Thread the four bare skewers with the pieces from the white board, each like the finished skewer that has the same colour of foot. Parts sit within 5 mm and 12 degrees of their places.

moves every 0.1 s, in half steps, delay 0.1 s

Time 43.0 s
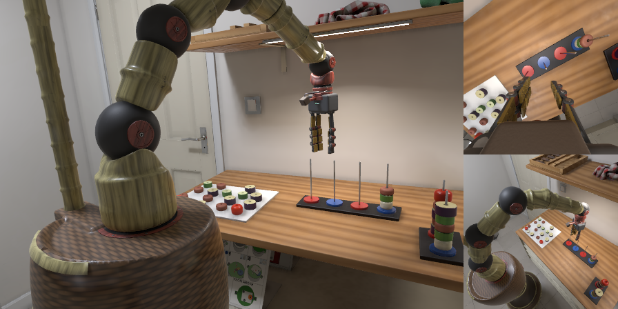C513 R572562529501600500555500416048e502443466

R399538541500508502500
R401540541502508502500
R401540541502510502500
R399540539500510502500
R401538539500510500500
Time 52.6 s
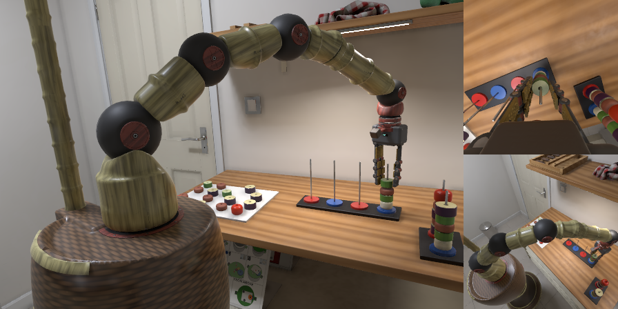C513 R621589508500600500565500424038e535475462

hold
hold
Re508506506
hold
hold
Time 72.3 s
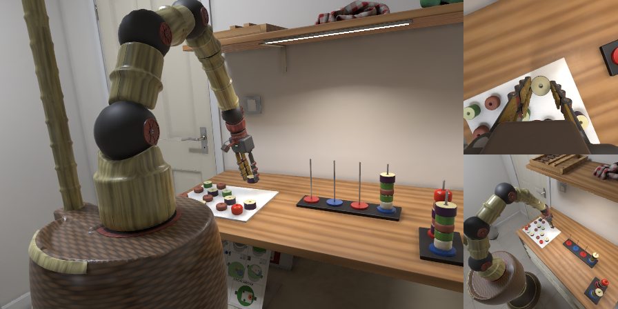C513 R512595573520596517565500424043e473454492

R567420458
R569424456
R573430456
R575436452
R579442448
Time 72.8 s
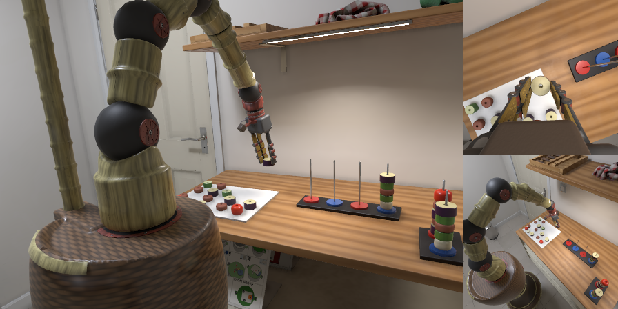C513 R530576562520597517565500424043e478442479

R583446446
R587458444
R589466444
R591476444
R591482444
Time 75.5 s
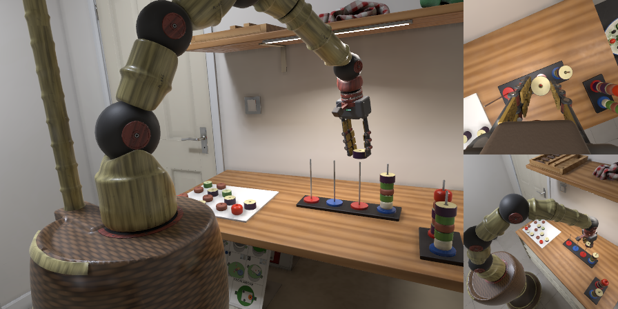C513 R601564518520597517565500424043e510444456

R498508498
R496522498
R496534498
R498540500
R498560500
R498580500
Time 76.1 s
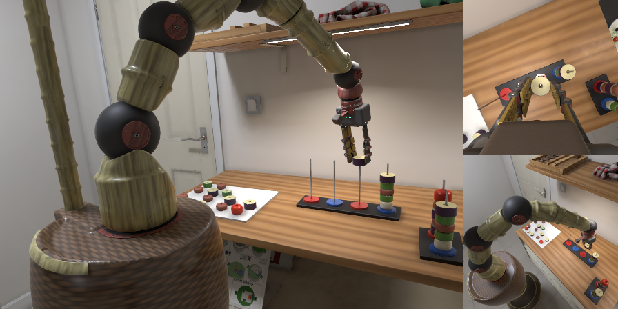C513 R601571518519597517565500424043e512447457

R496598498
R498600498
R498594498
R496582498
R496560498
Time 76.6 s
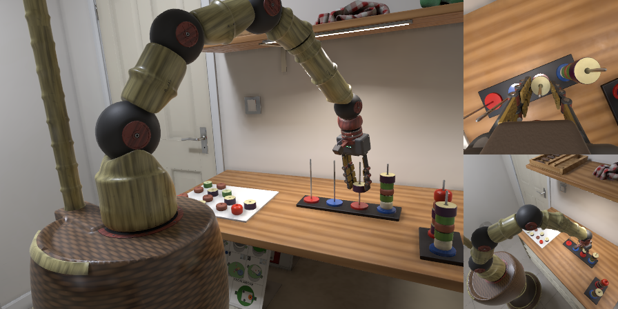C513 R601596518519597517565500424043e520460462

R498538500
R498518500
R496506500500500498509
hold
R496498498500500500500
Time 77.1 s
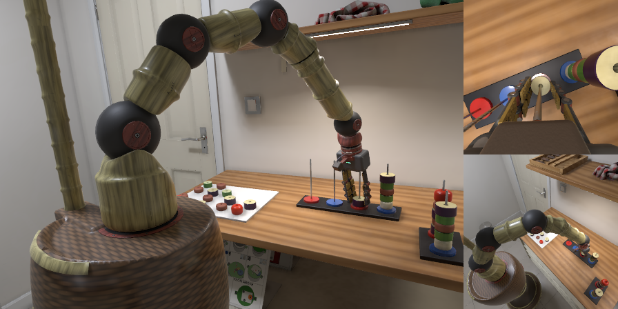C513 R601606518520597517565500424043e523466464

hold
hold
hold
hold
hold
R498478500
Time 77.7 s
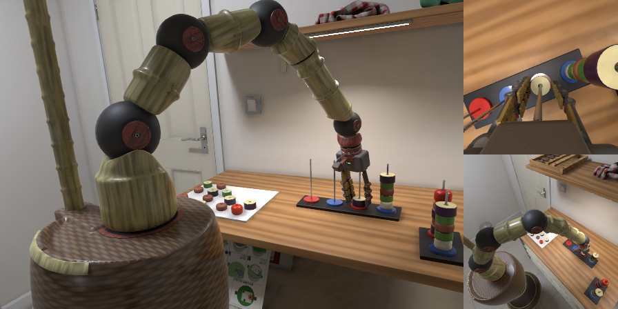C513 R601606517520597517565500424052e523466464

R498456500
R498424500
R496404498
R496390498
R498388498
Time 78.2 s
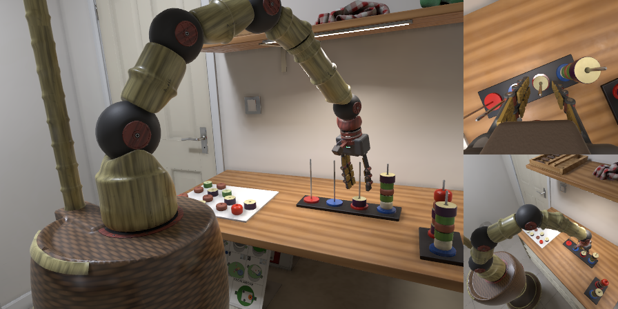C513 R601590517520596517565500424053e519458461

R500386500
R496388500
R484390502
R468398503498500502500
R436430508
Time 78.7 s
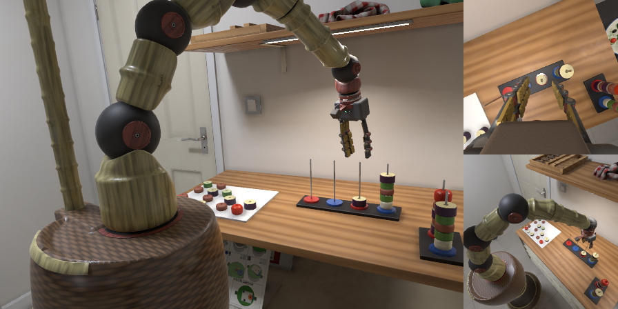C513 R599562518520597517565500424052e509443456

R406466512496500504500
R390502513494500506500
R390516515496500506500
R392530513496500506500
R392530513496500506500
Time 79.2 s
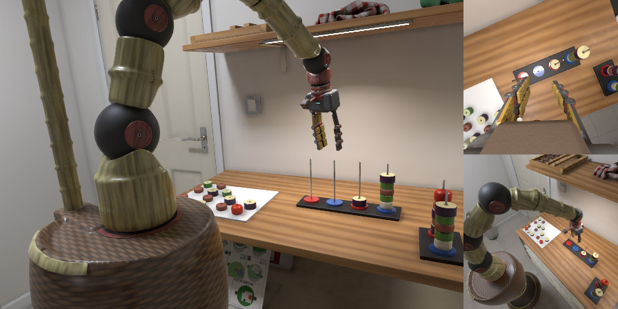C513 R575558521517598514565500424052e496434455

R394532513496500506500
R394534511496500506500
R396534511496500506500
R394534511494500508500
R396534513494500508500
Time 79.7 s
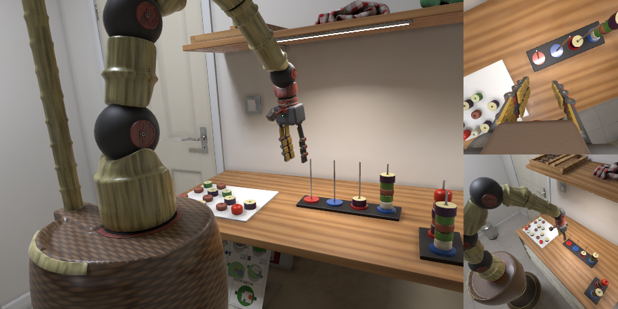C513 R547568525513599510564499423052e485432457

R396536511496500508500
R396536511496500508500
R398532511496500506500
R398534511496500506500
R398534511496500508500
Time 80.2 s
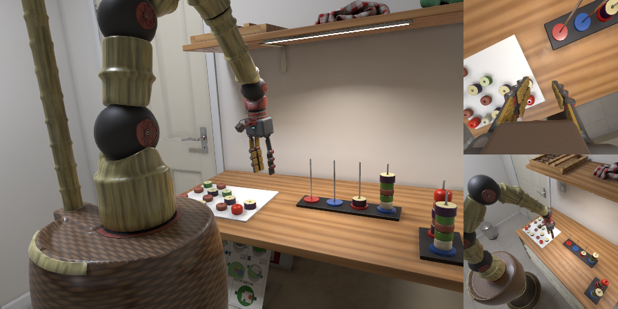C513 R520578529508600505564499423052e477432463

R396534509496498508500
R398536511496498506500
R398538511498500506500
R402542510498500506500
R416546506498500506500
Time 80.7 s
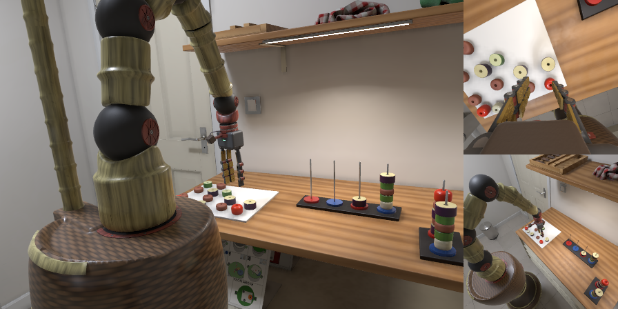C513 R493588533503600501564499423052e469435470

R436548504
R462542503500500504500
R482532500
R494518498
hold
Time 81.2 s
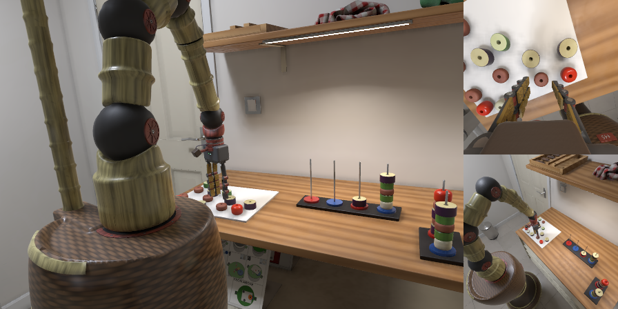C513 R480599535501600500565499424052e464442478

hold
hold
hold
hold
R504496498
R506496496
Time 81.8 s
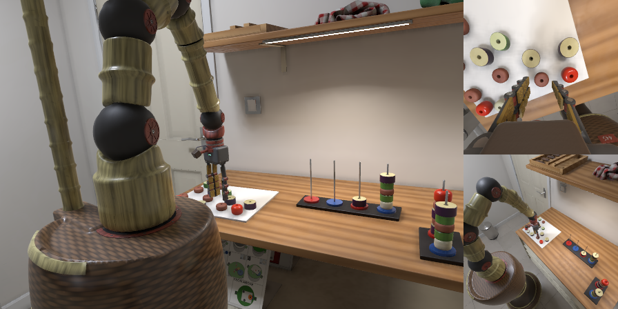C513 R480600535500600500565500424052e465442479

hold
hold
hold
R500508498
R500522496
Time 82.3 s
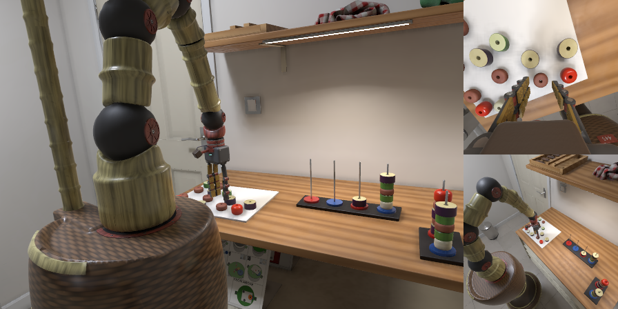C513 R481600535500600500565500424052e465442479

R502534496
R502538498500500500489
R500534496
R500524496
R500510498
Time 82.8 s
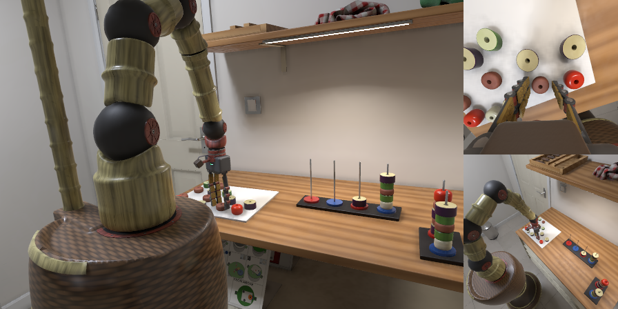C513 R481609534500600499565499424050e467448484

hold
hold
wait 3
R500496496500500500497
hold
hold
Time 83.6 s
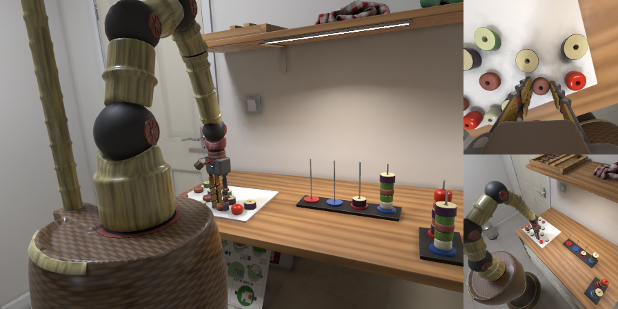C513 R481610534500600500565500424042e467449485

hold
hold
hold
hold
hold
R500478498
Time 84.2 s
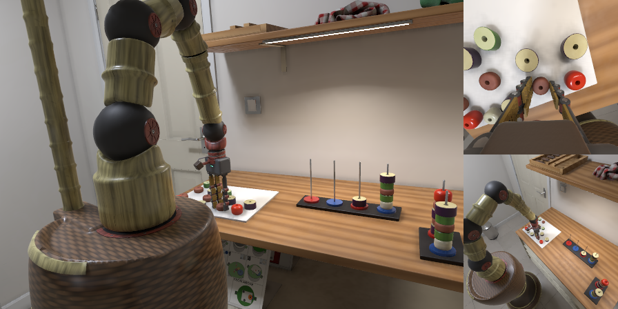C513 R481610534500600500565500424039e467449485

R504456498
R522430495
R544418491
R572420488
R592434488
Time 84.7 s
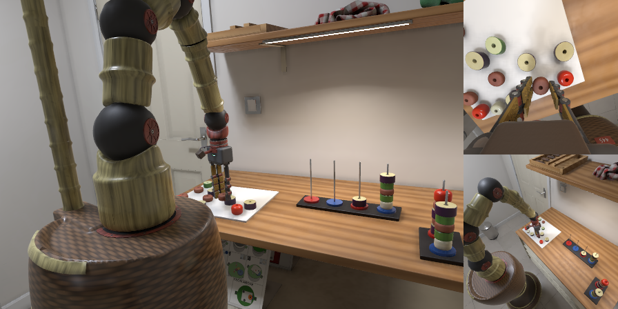C513 R485598534500600500565500424039e467441477

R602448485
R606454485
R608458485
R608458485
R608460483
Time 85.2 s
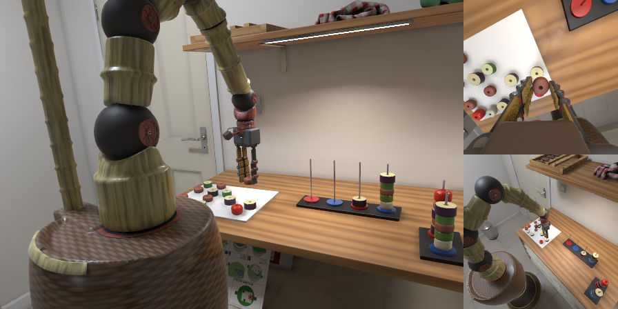C513 R511584530499600500565501424039e477436469

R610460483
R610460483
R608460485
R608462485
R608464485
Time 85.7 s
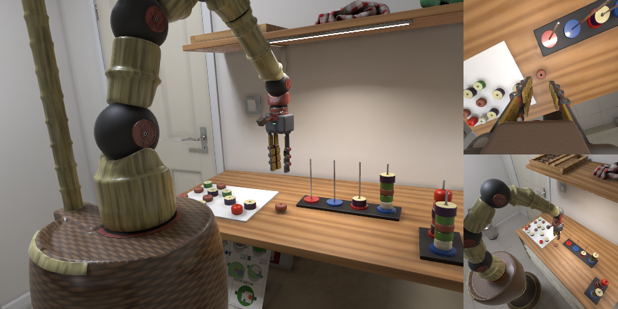C513 R540574527499600500565501424038e488437465

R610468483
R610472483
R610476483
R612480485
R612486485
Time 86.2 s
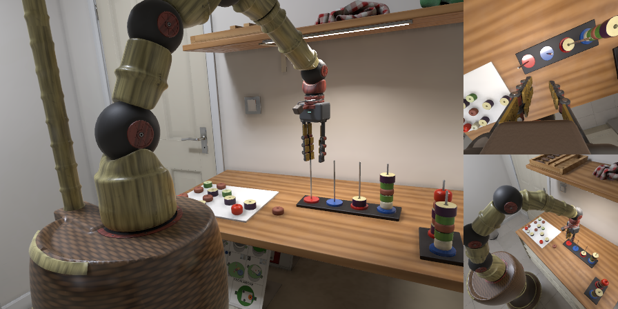C513 R569567523499600500565501424038e502442463

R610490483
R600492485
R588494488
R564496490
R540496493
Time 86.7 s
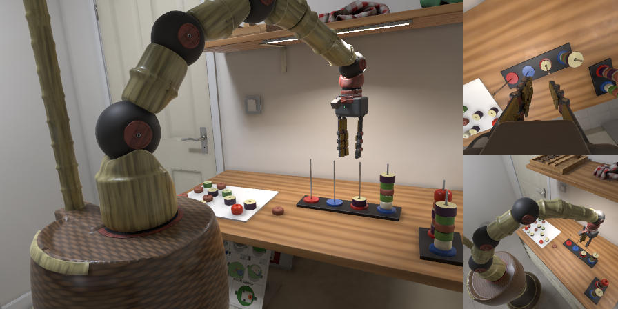C513 R597565519499600500565501424038e517453463

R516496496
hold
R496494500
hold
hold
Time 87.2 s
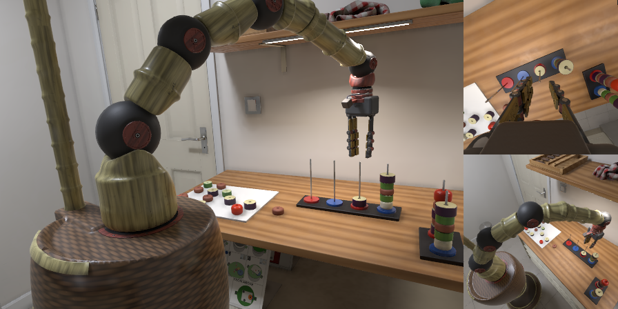C513 R602565518500600500565500424038e520456463

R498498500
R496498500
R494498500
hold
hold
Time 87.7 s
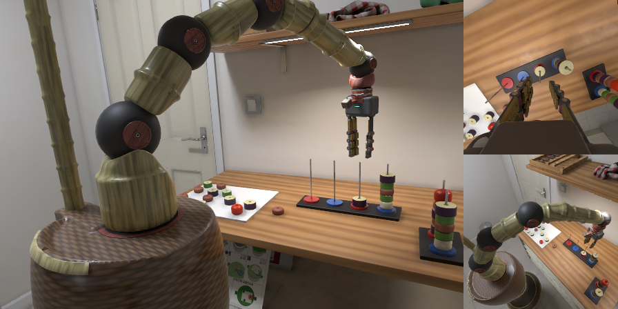C513 R602565518500600500565500424038e520456463

hold
R478496501500500500512
R456496501
R428496502
R406500502
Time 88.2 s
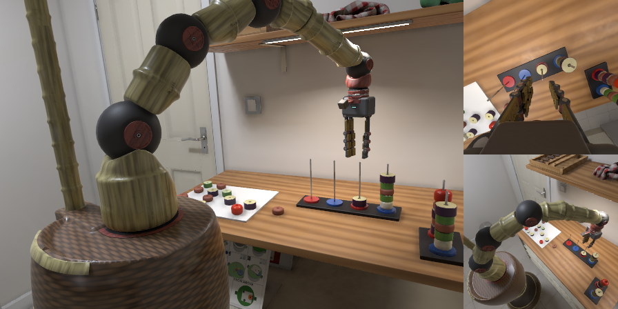C513 R598565518500600500565500424038e518453463

R392506503
R390514503
R392522503
R394530503
R398538503
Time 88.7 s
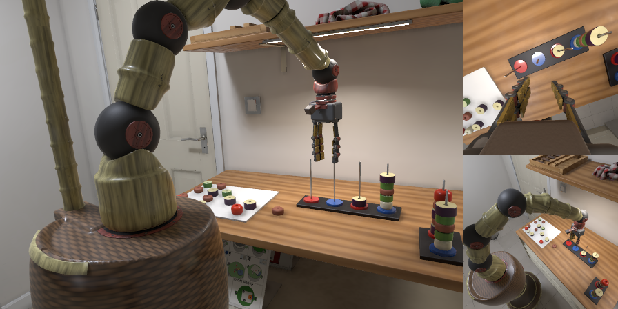C513 R572569520501600500565500424050e503442462

R400544503
R404550502
R408556500
R412564500
R420568500
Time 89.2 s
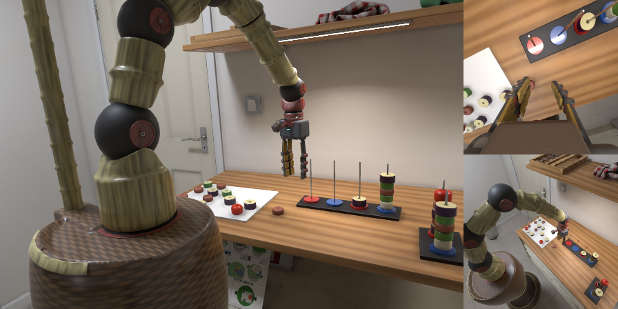C513 R546582521500600500565499424050e493440465

R436570500
R456566499
R478554499
R494536498
R500516496
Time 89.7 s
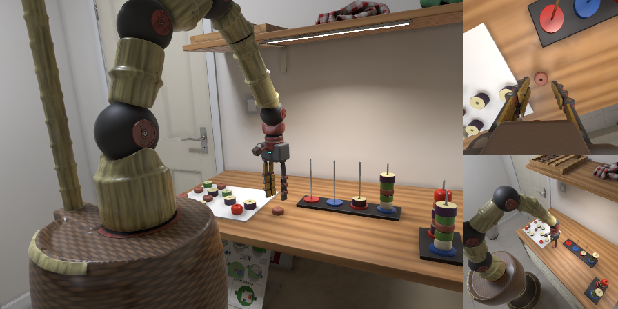C513 R531600522500600499565499424050e492446472

R500502496
R500496498502500500500
hold
hold
hold
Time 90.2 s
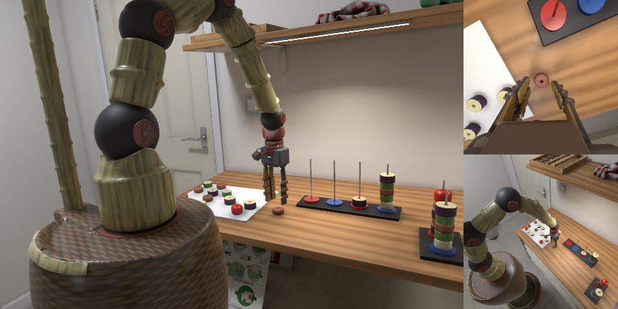C513 R531602522500600500565500424050e492448473

hold
R502494496
R502494494
hold
hold
hold
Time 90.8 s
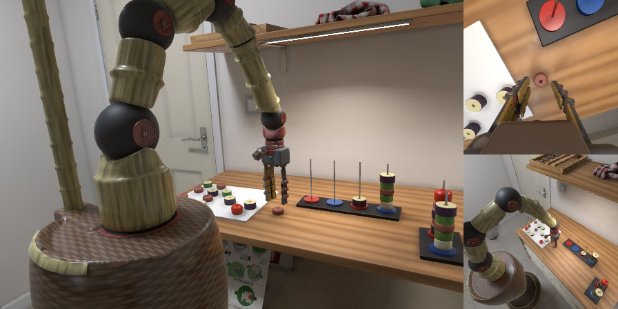C513 R532602521500600500565500424050e492448472

R500514498
R500532496500500500491
R500540496
R502534498
R500518496
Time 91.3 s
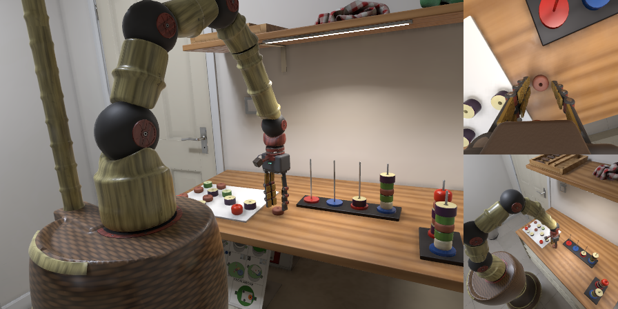C513 R532609521500600500565500424050e494451475

hold
hold
hold
R500498498
hold
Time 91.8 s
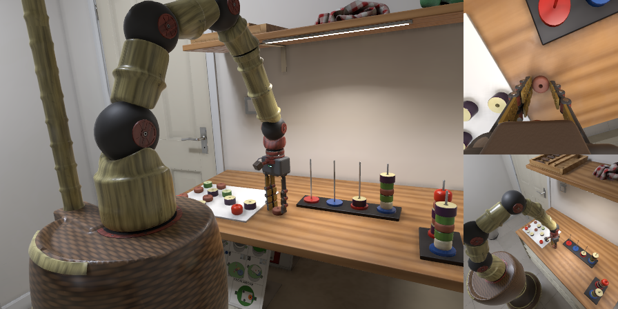C513 R532610521500600500565500424041e495453475

hold
hold
R500496498500500500497
R500496498500500500497
R500498498500500500497
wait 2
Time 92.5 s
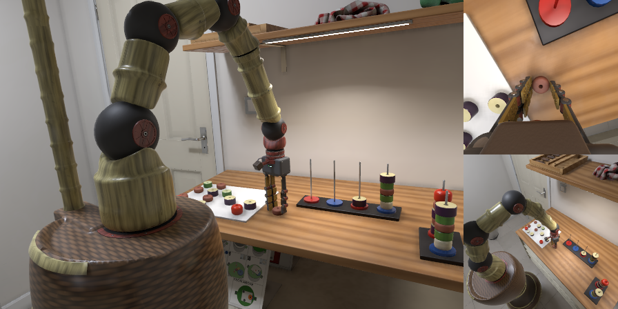C513 R532611521500600500565500424041e495453476

hold
R500496496502500500496
R500496496502500500510
hold
hold
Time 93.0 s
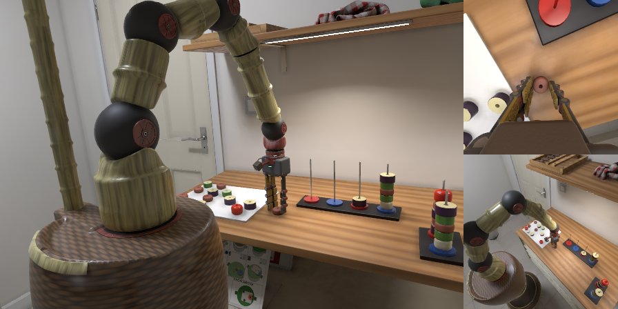C513 R532610521500600500565500424037e495453475

hold
hold
hold
R500496498500500500495
hold
